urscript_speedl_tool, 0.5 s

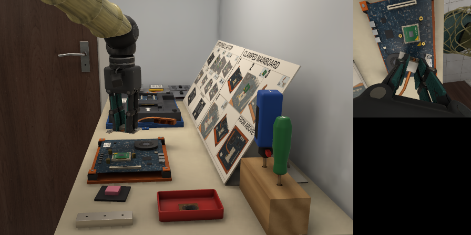R -133 270 948, 1 100 2, -94 1 35, 23. Base. Camera 365, 0 26 97, 100 0 0

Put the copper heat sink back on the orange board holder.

speedl(in_tool([0.105, -0.034, -0.003, -0.02, 0.03, -0.70]), a=5)
rq_move(255)
set_base([0.000, 0.000, 0.000])
